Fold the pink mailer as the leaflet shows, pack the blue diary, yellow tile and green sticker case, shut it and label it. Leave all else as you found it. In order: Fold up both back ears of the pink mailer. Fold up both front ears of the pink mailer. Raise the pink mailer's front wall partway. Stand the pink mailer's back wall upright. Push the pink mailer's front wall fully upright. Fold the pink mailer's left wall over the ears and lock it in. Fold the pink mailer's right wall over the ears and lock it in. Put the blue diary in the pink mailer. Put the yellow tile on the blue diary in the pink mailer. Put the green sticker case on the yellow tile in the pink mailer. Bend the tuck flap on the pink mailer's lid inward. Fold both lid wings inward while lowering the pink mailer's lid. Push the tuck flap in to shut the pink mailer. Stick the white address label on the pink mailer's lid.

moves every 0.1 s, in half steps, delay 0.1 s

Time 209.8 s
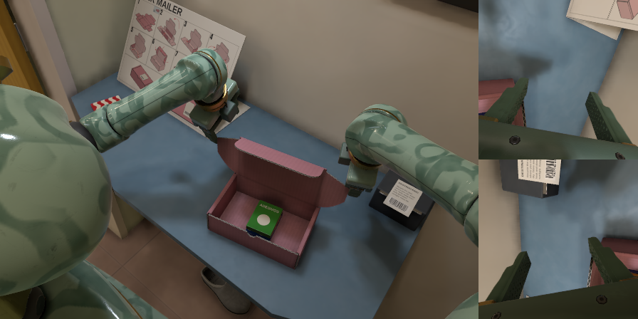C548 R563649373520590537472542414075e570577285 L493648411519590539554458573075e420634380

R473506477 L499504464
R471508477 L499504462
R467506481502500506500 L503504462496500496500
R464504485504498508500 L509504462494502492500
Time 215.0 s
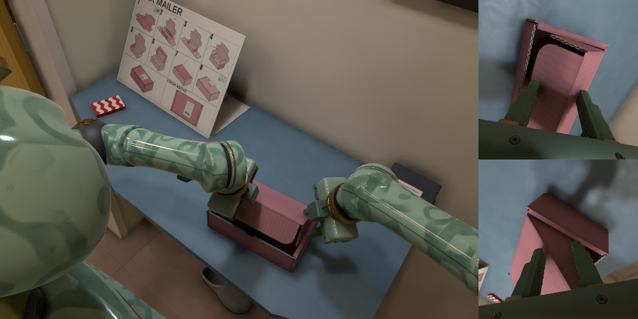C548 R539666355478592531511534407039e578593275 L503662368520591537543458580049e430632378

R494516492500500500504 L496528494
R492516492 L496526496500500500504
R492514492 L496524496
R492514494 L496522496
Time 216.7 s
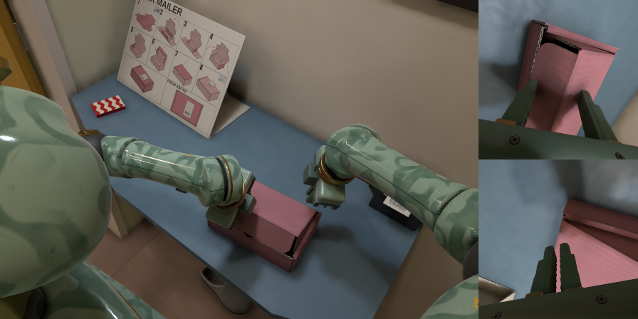C548 R541664373490597523484521404007e568588292 L503666367521590539543456579052e429636377

R440514568480550489500
R438520564480546489500
R444540548486534494500
R457560529494520496500
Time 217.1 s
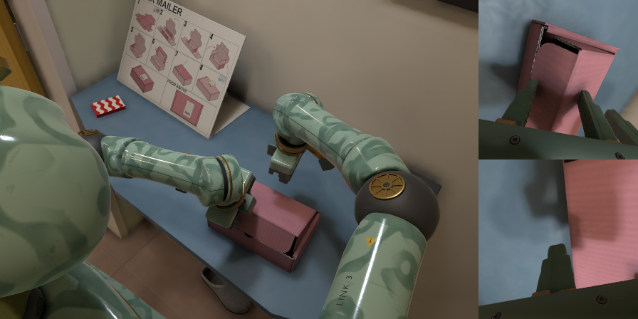C548 R527668387502600508453508412000e545590313 L503666367521590539543456579052e429636377

R478558509498508498500
R490544498
R498524496
R500508498
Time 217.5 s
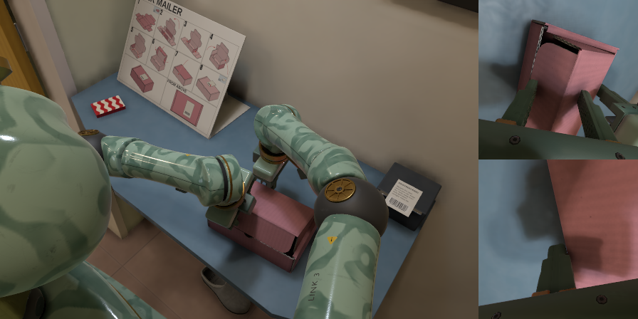C548 R523679389504600506448507415000e535600319 L503666367521590539543456579052e429636377

hold
hold
L500496504498506502500
R500500498 L502486510498512502497
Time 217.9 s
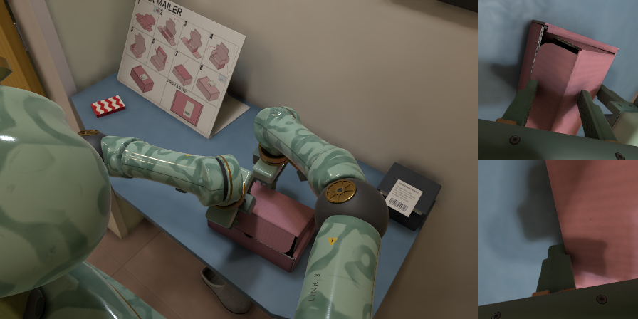C548 R523680389504600506448507415000e535600319 L503666367521590538543456579052e429636377

L504484514498508500500
L506492512498502500497
L504500508
L502506502
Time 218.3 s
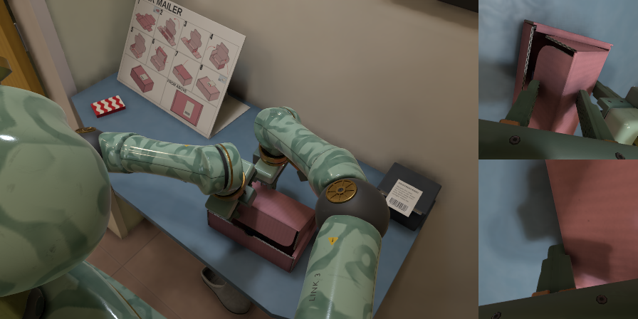C548 R523680389504600506448508415000e535600319 L504664370522591536547458577048e428635378

L500514498
L498518496502500500503
L496518496
L496518494
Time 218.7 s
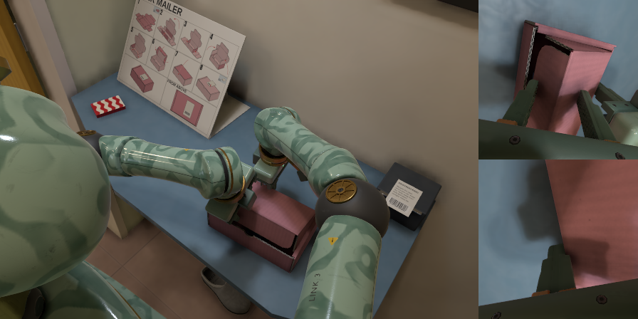C548 R523680389504600506447508415000e535600319 L504666369522590537548457577052e428636377

L498512496
hold
hold
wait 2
R508462500 L494510490488504506514e498508496
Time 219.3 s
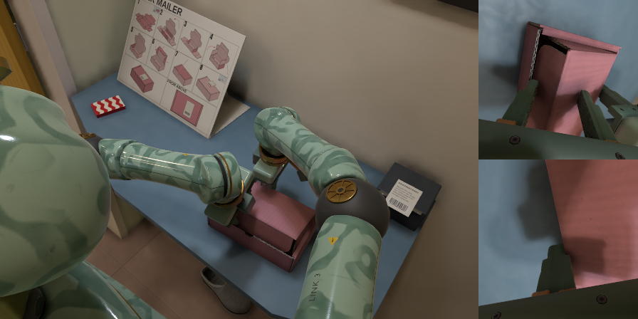C548 R523680389504600506447508415000e535600319 L503668369522590537548457577052e427638376

R522430501 L489516480480506511520
R542432489 L487522480480504513500
R561454472500500500500 L491522484482502511504
R573468464504500498500 L494524486486500510500
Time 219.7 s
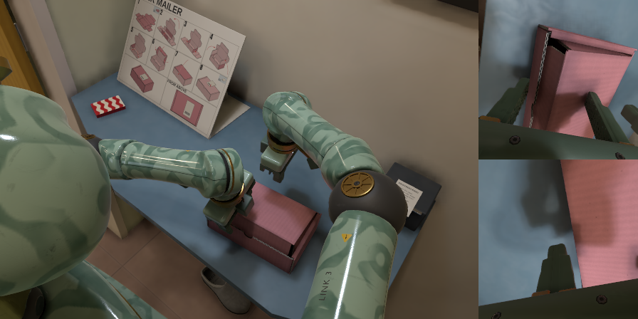C548 R528669388504600506448508415000e540594316 L501671366517595526552469579072e427638376

R577478463508500494510 L494524490488500508500
R579488461522502487507 L496522492
R579494461535504481500 L498518496496500502500
R579498461541504479503
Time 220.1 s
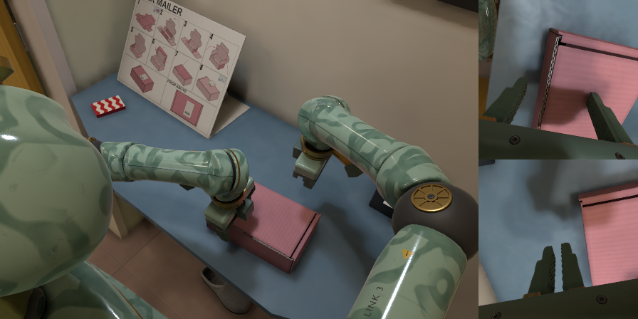C548 R548664379512597520448523418004e560584300 L500676365512598518554478581076e426640375

R577504465541502477513e567502418
R579506467541502475500e565522414
R579506465543502477507e557532416
R579510465543502477500
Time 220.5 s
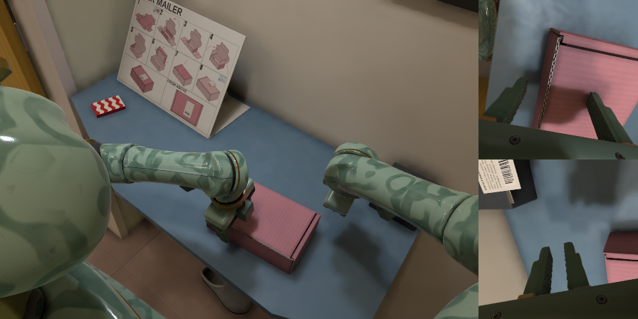C548 R563665372527585545452552430017e571586287 L500676365512598518554478581076e426641375

R577518465543502475506
R575522464543502475500
R569522464541504477500
R543512477527502485500
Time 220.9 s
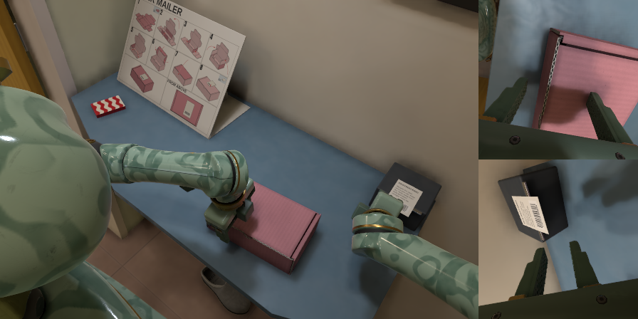C548 R583669363542557570464582455030e582603264 L500676365512597519553478581076e426641375

hold
hold
hold
hold
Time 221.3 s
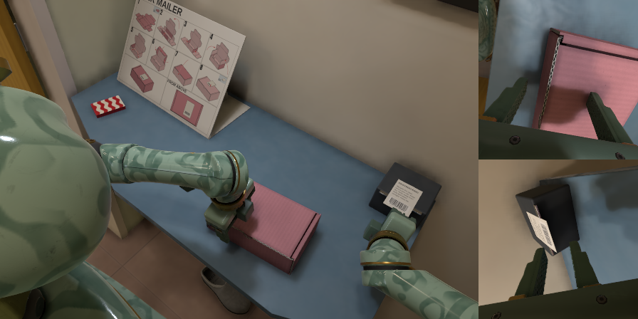C548 R586670361545549575467587462030e582605262 L500676365512597519553478582076e426641375

R500500500
R508504512e498494514 L496490502
R523510531498498500500 L494462508
R533510543498498500492 L487444528492500500494
R533506543500498500500 L478454549482502495500e463484519
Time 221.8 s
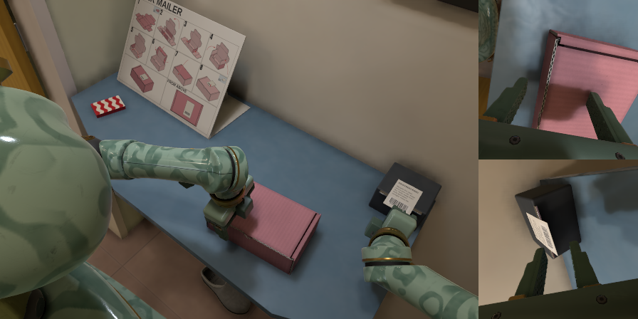C548 R589671364545549575468587462030e582605265 L500672365512598518554479582076e426638377

R523498531500500500485 L472470563476502493495e452502512
R510490514500500500500 L470474567474502493500e452498512
R504488504502500500495 L470472569474502493495e458492513
L472474567474502493500
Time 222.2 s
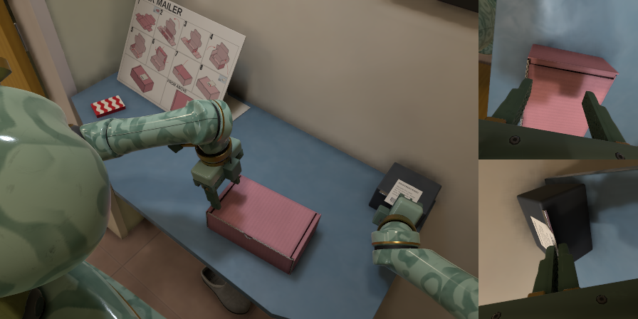C548 R594670371544549575468587462000e580604270 L493663380517599499554492584060e415635381

L478482551480502493500
R500504498498500500500 L489490526
hold
hold
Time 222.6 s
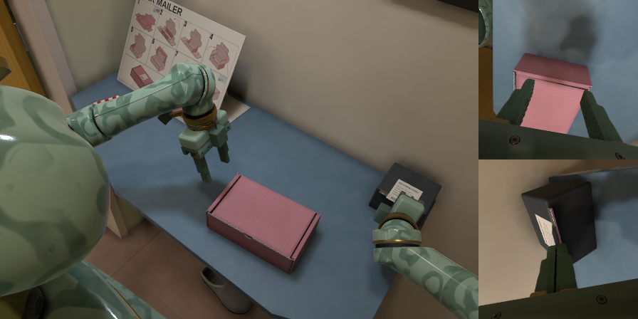C548 R594670371544549575469587462000e580604270 L489660389521597487555500583060e412633382

L502500498500500500500
R498498496
R496490494 L500500500
R492476490
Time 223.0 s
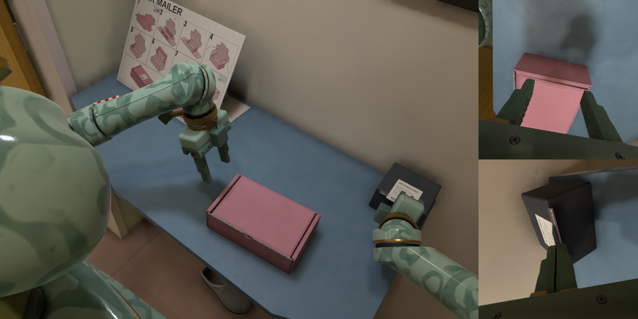C548 R594670371544549575469587462000e580604270 L490660389521597487555500583060e412633382

R488462486
R477450479
R459440469500498500500e507462468
R435448470500496500500e505470476
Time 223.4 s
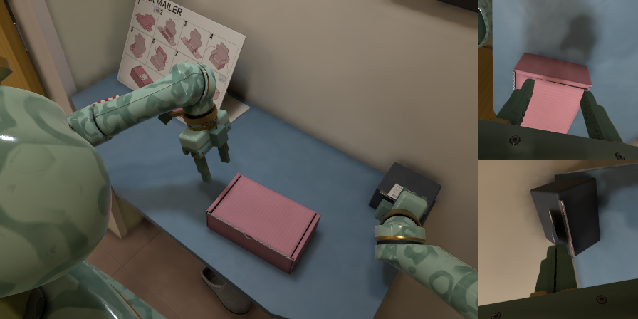C548 R591662368544550575468587461000e582600265 L490660389521597487555500583060e412633382

R415474481500496500500e500486500
R400492491500496500500
R396500497500496500500
R396502497500496500500
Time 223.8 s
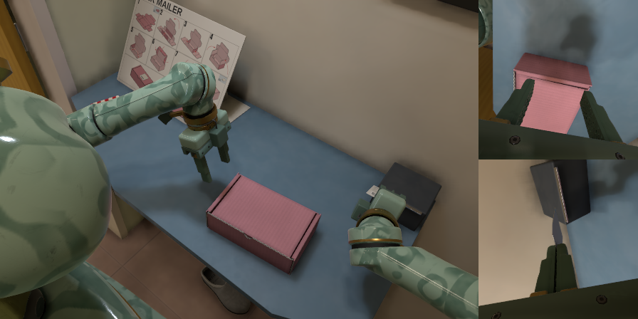C548 R573655363542549576469587461000e582596265 L489660389521597487555500583060e412633382

R396502495500494500500e482512553
R398502495e480512557
R396502495500496500500e474520563
R398502495500496500500e470520565
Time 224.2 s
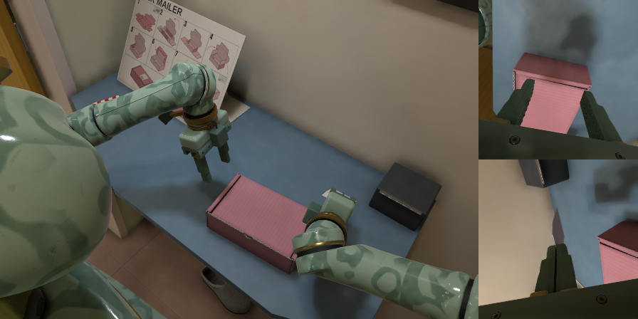C548 R550656362539549578471587460000e578599276 L490660389521597487555500583060e412633382

R398502495500496500500e464522569
R402506495500496500500e458530567
R412514495500496500500e454536561
R436516496500496500500
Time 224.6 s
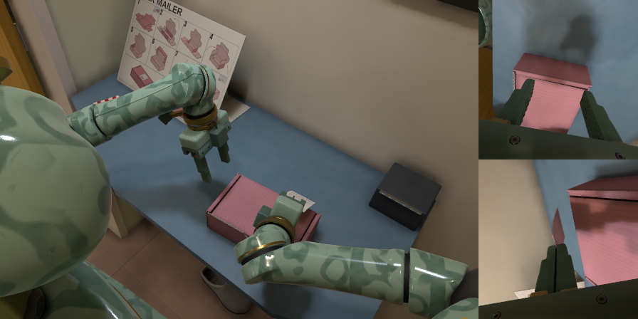C548 R527656361537549579472587459000e570605291 L489660389521597487555500583060e412633382

R470508499
hold
hold
hold
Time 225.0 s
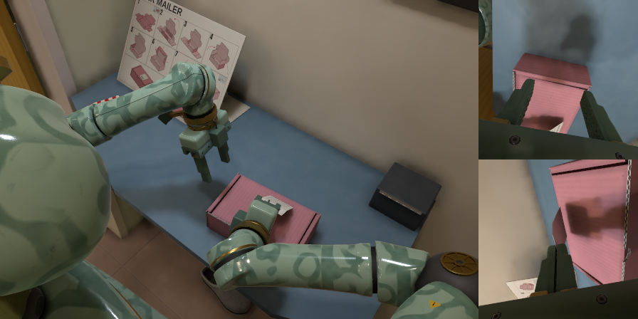C548 R519658361535549579473587458000e565609297 L490660389521597487555500583060e412633382

R498512502500502500500
R498526502500504500500 L506500496500500502489
R496530498 L537504483502500508500
R496530492 L569508470504500512489
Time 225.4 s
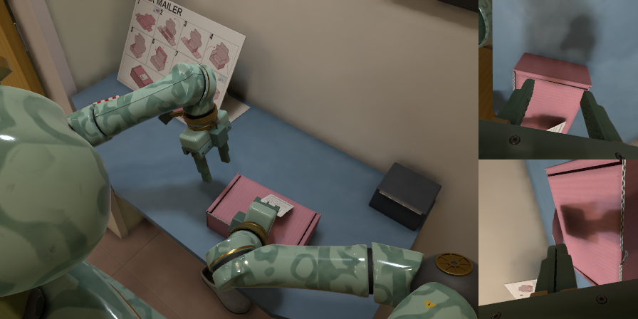C548 R519661362536550579472587458000e564611297 L490660388520597487555500583049e413633382

R496532488 L585510463506500514500
R494530490 L585510461505500516490e605482471
R494526492e494514504 L581512463505500516500e603484461
R494520494e496508502 L577520461506500514489e598484453
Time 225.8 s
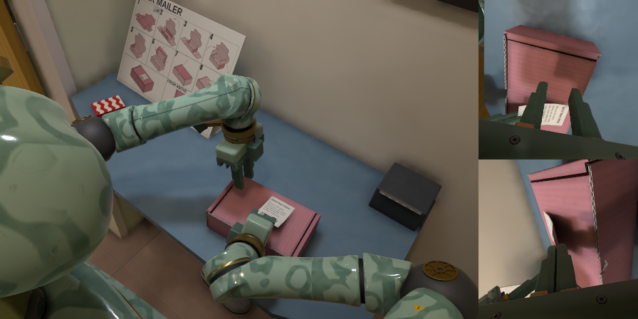C548 R518668360537549579472587459000e563616297 L507662382509599490555504583028e433629379

R498510496 L568536454506500514500
L552548452506500514500
L527544471
L508534490
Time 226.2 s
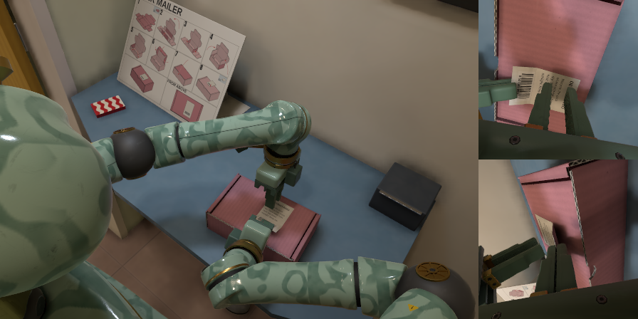C548 R517671359537549579472587459000e562618298 L522670373497600493554507584017e452627367

L500520498
L498516498500500500500
hold
hold
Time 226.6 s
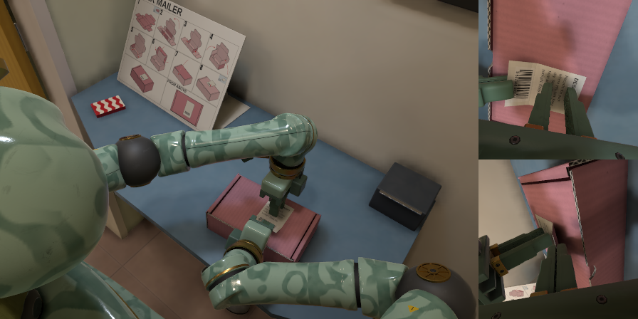C548 R517671359537549579472587459000e562618298 L523673371497600495554506584017e454628366

R500494502500500500514
R498488502
R490486490
R483488471
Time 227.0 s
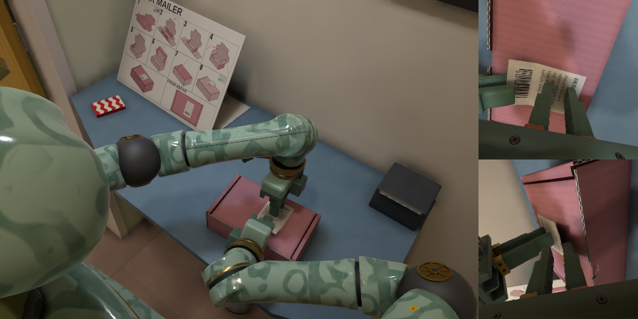C548 R517670359537549579472587459014e562618298 L523673371497600495554506584017e454628366

R493488462
R511486458498500502511e519496479
R537482457492498506500e541460461
R559476460484494507512 L500512498
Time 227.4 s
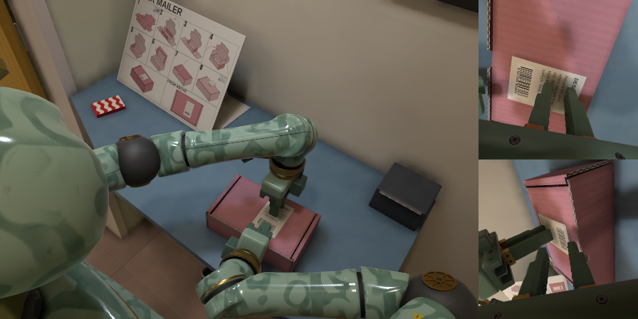C548 R516667351536550579472586458025e564619295 L523673371497600495554506584017e454628366

R569474464480494509500 L500500496
R571476470480494511511 L498488490498500500500
R573478478482494511500 L481484467504500496500
R574480486482492511512e531440397 L464492445510500492500
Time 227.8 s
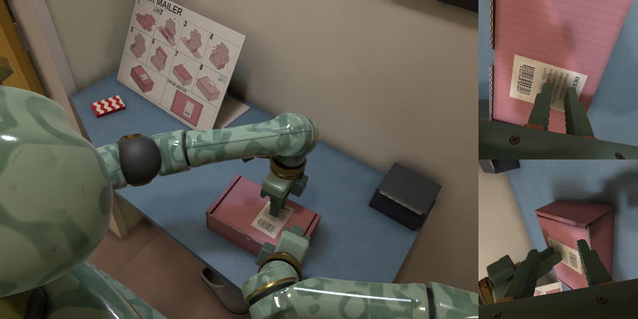C548 R531662343529563572468577445048e578603277 L523672371496600495554506584017e454627366

R576484495482492511500e521448405 L469504457508500494500
R572488498482494511500 L485510481
R546494500 L496516496
R514496500 L498516500
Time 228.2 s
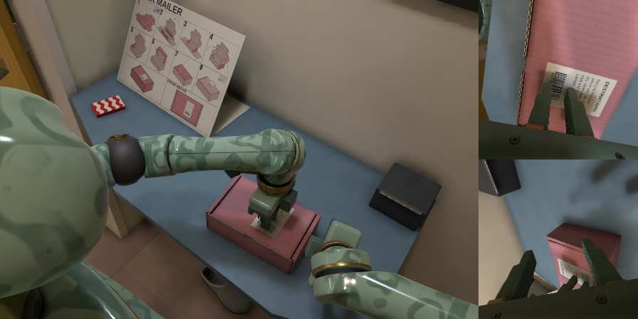C548 R549659341519575563464565433060e583591255 L518672362500600501554499584017e447632369

R498498500 L498510498
hold
hold
hold
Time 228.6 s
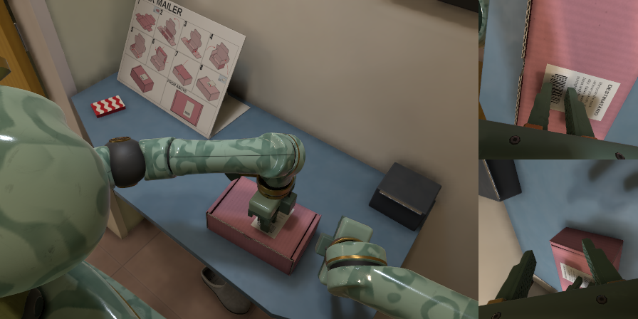C548 R550658341519576563464565433060e583591255 L518674362501600501554499584018e447632369

L496470502
L490436508498500502512
L475430523
L459444539500500500515e465470537
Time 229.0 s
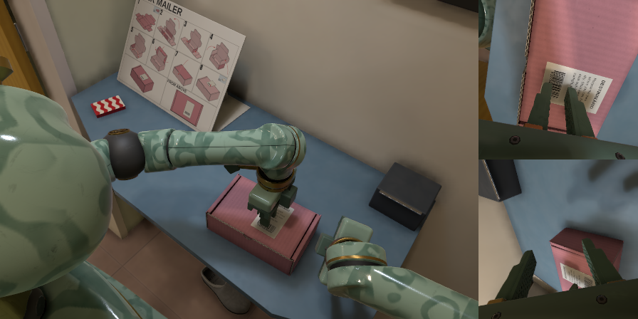C548 R550659341519576563464565433060e583591255 L517667363500600500554500584030e447628371

L450454548
L448458552500500500515
L448458552
L452462546
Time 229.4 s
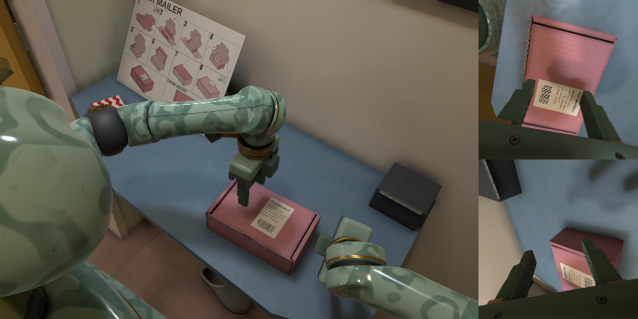C548 R550659342519576563464565433060e583591255 L507656373501600501554499584060e437621380

L469476529
hold
hold
hold
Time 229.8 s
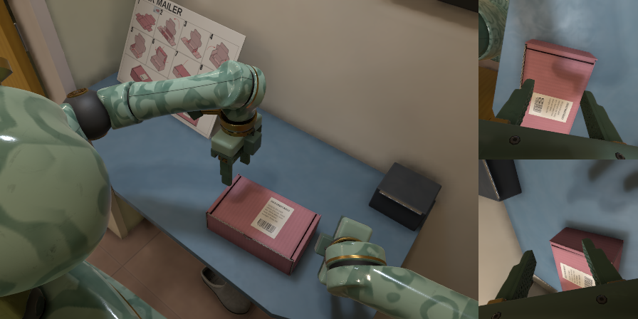C548 R549659342519576563464565433060e583591255 L500650380500600500554499584060e431617384

hold
hold
hold
hold
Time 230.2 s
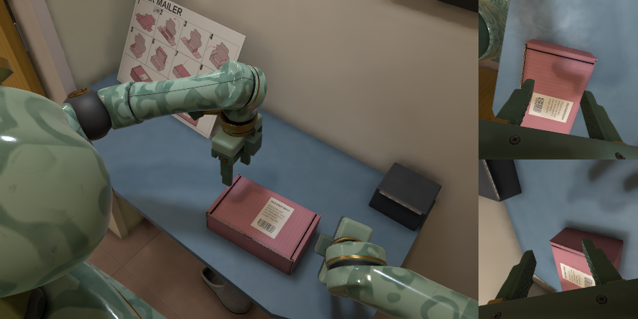C548 R550659342519576563464565433060e583591255 L500650380500600500554500584060e431616384

hold
hold
hold
hold
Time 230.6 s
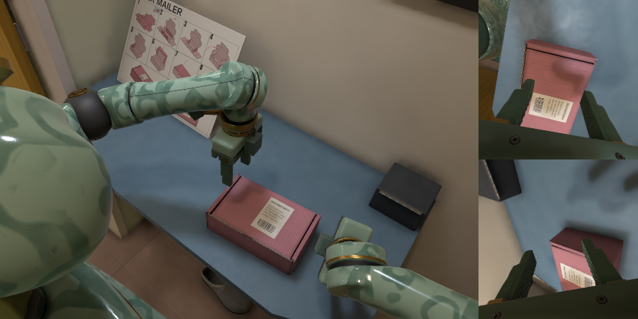C548 R550659341519576563464565433060e583591255 L500650380500600500554500584060e431616384

hold
hold
hold
hold
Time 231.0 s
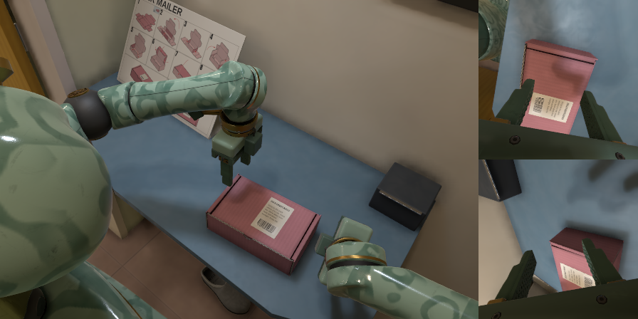C548 R550659341519576563464565433060e583591255 L500650380500600500554500584060e431616384

done
